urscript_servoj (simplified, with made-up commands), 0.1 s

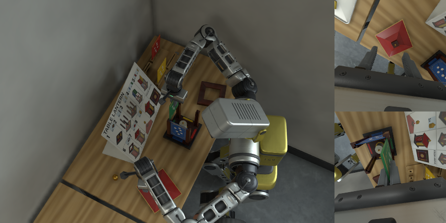R joints 118 46 -96 116 113 -94 0, 365 -162 265, 1 0 -100, 93 -36 0, 2. L joints 98 47 -81 98 -82 104 -128, 450 220 238, 0 0 -100, 0 -100 0, 60. Torso joints 378. Base. Camera 297 698 1856, 5 -45 -89, -100 -10 -1
right: servoj([2.0613, 0.8113, -1.6792, 2.0189, 1.9778, -1.6440, 0.0079])
right: rq_move(250)
left: servoj([1.7070, 0.8278, -1.4076, 1.7164, -1.4387, 1.8171, -2.2289])
left: rq_move(117)
set_torso([0.378])
set_base([0.000, 0.000, 0.0000])

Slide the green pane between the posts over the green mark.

right: servoj([2.0300, 0.8195, -1.6938, 2.0429, 1.9419, -1.6148, 0.0156])
right: rq_move(254)
left: servoj([1.7070, 0.8269, -1.4078, 1.7155, -1.4388, 1.8172, -2.2291])
